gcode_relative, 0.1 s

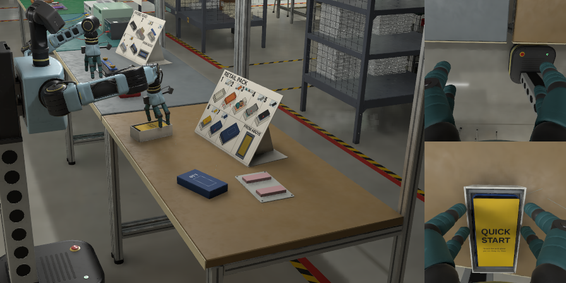R 517 9 65, 13 2 -99, 22 -98 1, 74, tips 19 -45 131, 19 45 131, -19 45 131, -19 -46 131. L 330 387 198, 0 0 -100, 0 -100 0, 112, tips 19 66 131, 19 -66 131, -19 -66 131, -19 66 131. Base. Camera -232 -2322 962, 37 85 -38, 92 -39 1

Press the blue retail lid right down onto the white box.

T1 G91 G1 X-0.5 Y-4.1 Z13.0 A-0.1 B0.1 C-0.5 S75.5
T1 M100 (index) 0.0 1.4 0.0
T1 M100 (middle) 0.0 1.1 0.1
T1 M100 (ring) 0.0 -1.3 0.0
